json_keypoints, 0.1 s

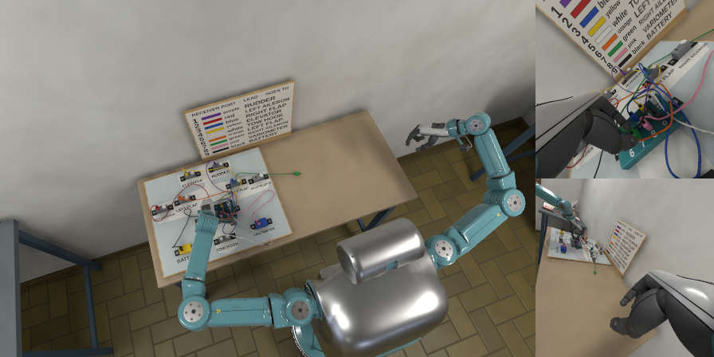R 474 -389 242, -4 31 -95, 75 64 18, 15, tips 15 26 124, 15 68 126, 7 44 74. L 535 417 70, 0 0 -100, -100 1 0, 4, tips 15 -33 125, 16 -60 126, 6 -44 74. Base. Camera 28 336 1356, 41 -13 -90, -33 -94 -2
{"right": {"points": [478.8, -426.1, 356.3, 461.4, -400.0, 239.1, 487.3, -378.0, 245.3], "thumb": [15.3, 26.2, 124.2], "index": [15.5, 67.8, 125.6], "middle": [6.5, 43.9, 74.2]}, "left": {"points": [535.3, 417.0, 190.0, 523.3, 417.1, 70.0, 547.3, 416.9, 70.0], "thumb": [15.2, -33.1, 124.8], "index": [15.7, -60.3, 125.8], "middle": [6.3, -43.8, 74.0]}, "base": [0.0, 0.0, 0.000]}

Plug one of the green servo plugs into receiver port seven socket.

{"right": {"points": [478.8, -426.1, 356.2, 461.3, -400.2, 239.0, 487.5, -377.8, 245.2], "thumb": [15.3, 25.4, 124.8], "index": [15.4, 68.0, 125.6], "middle": [6.5, 43.8, 74.2]}, "left": {"points": [535.1, 417.0, 189.9, 525.3, 417.1, 69.9, 545.3, 416.9, 69.9], "thumb": [15.2, -36.1, 124.8], "index": [15.7, -57.3, 125.8], "middle": [6.3, -43.8, 75.0]}}
